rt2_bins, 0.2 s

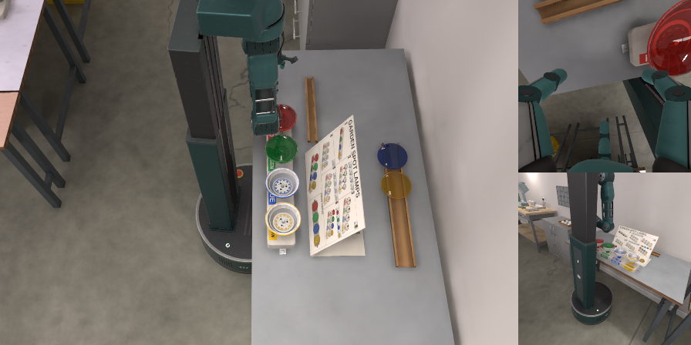R 79 238 186, -1 0 -100, -59 -81 0, 124, tips 0 -70 152, 61 35 153, -60 35 153. Base. Camera 222 -1000 1741, -8 47 -88, 99 11 -3

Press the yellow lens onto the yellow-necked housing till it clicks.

0 128 128 128 128 128 128 41 128 128 128 128 128 128 128 128 128 161 129 141
